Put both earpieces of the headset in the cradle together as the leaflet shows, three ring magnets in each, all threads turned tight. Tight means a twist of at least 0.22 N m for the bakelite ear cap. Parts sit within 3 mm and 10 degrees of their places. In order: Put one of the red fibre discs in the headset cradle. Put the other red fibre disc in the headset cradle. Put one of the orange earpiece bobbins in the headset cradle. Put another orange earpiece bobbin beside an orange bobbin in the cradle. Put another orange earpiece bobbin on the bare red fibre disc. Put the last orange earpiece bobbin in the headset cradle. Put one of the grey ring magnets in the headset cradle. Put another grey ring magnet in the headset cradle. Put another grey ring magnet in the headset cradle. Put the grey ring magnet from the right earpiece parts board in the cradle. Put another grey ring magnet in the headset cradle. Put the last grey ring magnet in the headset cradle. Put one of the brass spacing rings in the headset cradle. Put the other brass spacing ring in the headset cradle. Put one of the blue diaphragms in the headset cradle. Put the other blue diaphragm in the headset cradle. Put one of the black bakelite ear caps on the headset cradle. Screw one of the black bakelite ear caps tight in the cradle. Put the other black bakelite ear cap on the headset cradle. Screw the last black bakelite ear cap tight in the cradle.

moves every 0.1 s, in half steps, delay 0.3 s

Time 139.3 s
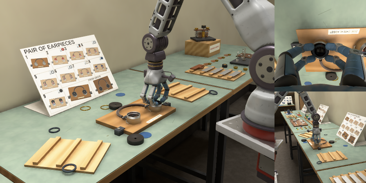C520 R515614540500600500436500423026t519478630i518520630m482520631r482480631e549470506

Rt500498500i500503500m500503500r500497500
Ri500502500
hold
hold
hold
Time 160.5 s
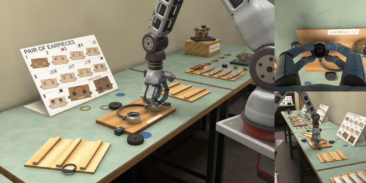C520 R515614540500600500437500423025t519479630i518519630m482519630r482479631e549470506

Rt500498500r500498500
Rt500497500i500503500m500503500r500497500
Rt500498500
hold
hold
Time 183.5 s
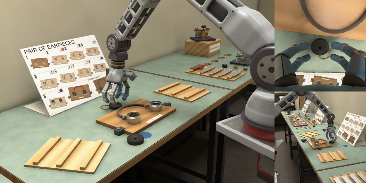C520 R473617558491600498451494413055t519465635i518536635m482536636r482464635e531490514

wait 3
R500500500502498500500t500498504i500502503m500502503r500498503
R500504500502494498500
R498510498504490496500
R498516498503488494500
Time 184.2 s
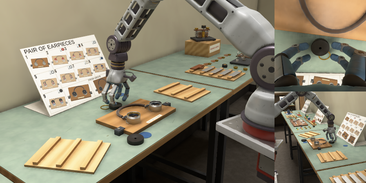C520 R473618558491600499451494413056t519465635i518536636m482536636r482464636e531491515

R498520500504490496500t500500499
R500522502t500500499
R500518500500498498500
R500512500
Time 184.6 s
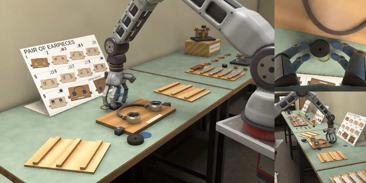C520 R473621558494600501458498409059t519463639i518538638m482538638r482462638e529493515

hold
R500506500
Rt500499501
Rt500501499i500498498m500498498r500502498
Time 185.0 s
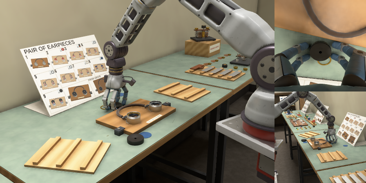C520 R473623558495600501459499409059t519463637i518538638m482538639r482462638e528495515

Rt500504494i500495493m500495493r500505493
Ri500495493
Ri500495494m500496494r500504494
Rt500501498i500495498m500496498r500504498
Rt500501499m500496499r500504499
Rt500502499r500500499
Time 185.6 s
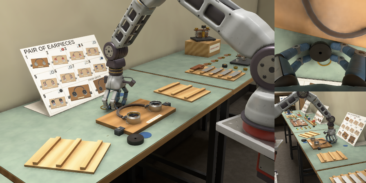C520 R473624558495600500459498409050t519467632i518533632m482533632r482467632e528495515

Rt500503500i500501500m500500499r500499500
Rt500504500i500501500
Rt500502501i500494498m500494498r500506499
Rt500504499i500488496m500488496r500511497
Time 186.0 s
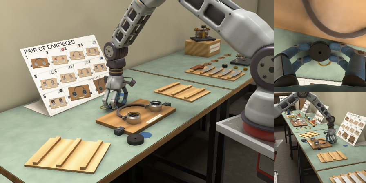C520 R473624558495600500459498409046t519468631i518530631m482530631r482468631e528495515

Rt500506498i500485494m500485495r500513495
Rt500507498r500512496
Ri500487495r500513495
Rt499508497
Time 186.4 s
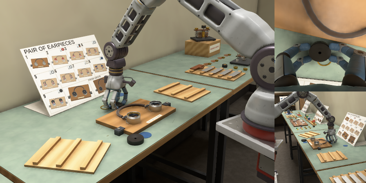C520 R473624558495600500459498409044t519469632i518528630m482529630r482469631e528495515

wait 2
R500494500
R502488502
R508478515
R513474531500500498500
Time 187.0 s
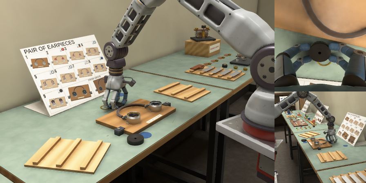C520 R473624558495600500459498409044t518469632i518528630m482529630r482469631e528495515

R519484548500500496500
R522502556499500494500
R520514556499500494500
R517520546499500494500
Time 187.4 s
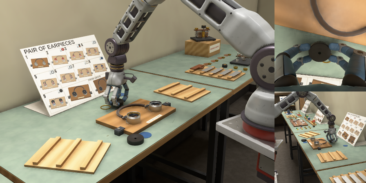C520 R475619563496600500459499409044t518469632i518528630m482529630r482469631e530494517

R512518533
R506516519
hold
R502504504
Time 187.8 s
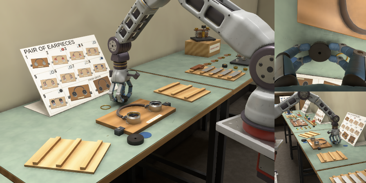C520 R479623574500600499459500409044t518469632i518528630m482529630r482469631e531500524

hold
R500502500t500506498i500490497m500490497r500510497
Rt500502499i500497499m500496499r500504499
Rt500500501i500501500m500501500r500499500
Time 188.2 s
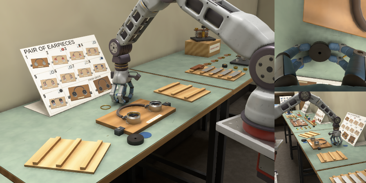C520 R480624575500600500459500409044t518469632i518528630m482529630r482469631e531501524

Rt500499501
Rt500499502i500501500m500501500r500499501
Rt500498503i500501500m500501500r500499502
Rt500499502i500502500m500502500r500498503
